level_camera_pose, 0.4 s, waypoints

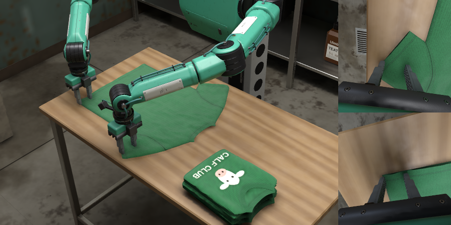R -387 1163 1623, 0 100 0, 73 0 69, 40. L -198 1163 1329, 0 100 0, 72 0 69, 44. Base. Camera 1177, -3 61 79, 100 5 0
R403791656500600500573500569040 L450791582500600500572500569044 B500500500

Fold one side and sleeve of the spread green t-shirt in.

R404791656500600500573500569030 L451791583500600500572500569032
